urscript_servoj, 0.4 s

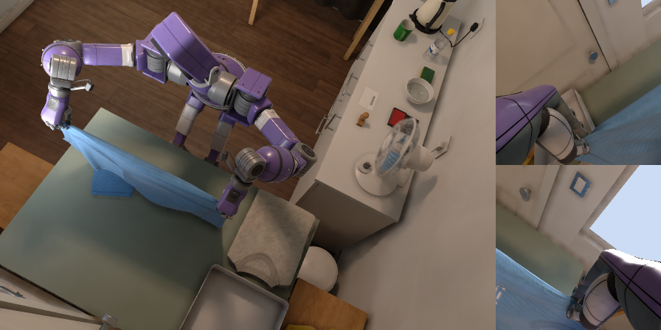R joints 123 59 -49 103 -102 107 -144, 501 -295 1173, -5 0 -100, 100 0 -5, 0, tips 16 30 123, 21 46 124, 3 45 124, -13 47 122. L joints 134 62 -64 101 83 -100 36, 508 297 1171, -5 0 -100, -100 0 5, 1, tips 15 -30 124, 21 -46 124, 3 -46 125, -13 -47 122. Torso joints 382. Base. Camera 916 343 2426, -42 -3 -91, -41 90 16
servoj([2.1542, 1.0370, -0.8491, 1.7987, -1.7845, 1.8671, -2.5072]) # right
rq_move(254) # right
set_thumb([0.016, 0.030, 0.123]) # right
set_index([0.021, 0.046, 0.124]) # right
set_middle([0.003, 0.045, 0.124]) # right
set_ring([-0.013, 0.047, 0.122]) # right
servoj([2.3334, 1.0898, -1.1107, 1.7695, 1.4423, -1.7414, 0.6312]) # left
rq_move(252) # left
set_thumb([0.015, -0.030, 0.124]) # left
set_index([0.021, -0.046, 0.124]) # left
set_middle([0.003, -0.046, 0.125]) # left
set_ring([-0.013, -0.047, 0.122]) # left
set_torso([0.382])
set_base([0.000, 0.000, 0.0000])

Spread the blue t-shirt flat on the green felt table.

servoj([2.1567, 1.0381, -0.8466, 1.8025, -1.7851, 1.8676, -2.5059]) # right
rq_move(255) # right
set_thumb([0.019, 0.061, 0.110]) # right
set_index([0.019, 0.028, 0.115]) # right
set_middle([0.005, 0.037, 0.120]) # right
set_ring([-0.013, 0.048, 0.122]) # right
servoj([2.3369, 1.0911, -1.1072, 1.7713, 1.4425, -1.7427, 0.6316]) # left
rq_move(255) # left
set_thumb([0.019, -0.065, 0.110]) # left
set_index([0.018, -0.028, 0.114]) # left
set_middle([0.005, -0.038, 0.119]) # left
